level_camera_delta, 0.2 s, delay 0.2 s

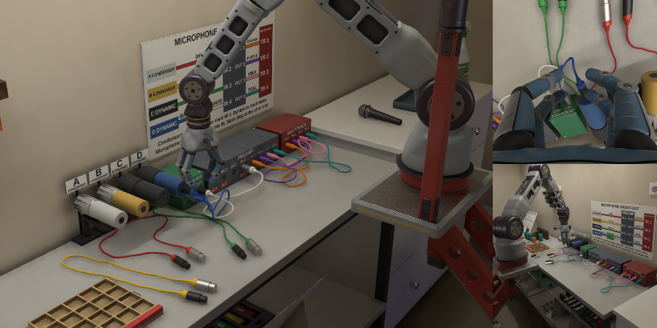R -118 715 1496, 0 100 0, -87 1 -50, 31, tips 19 -24 147, 18 24 146, -18 24 146, -18 -23 146. Base. Camera 866, 0 41 91, 100 0 0

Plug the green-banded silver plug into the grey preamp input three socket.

R534500481500598500500t500499500i500501500m500500500r500499500
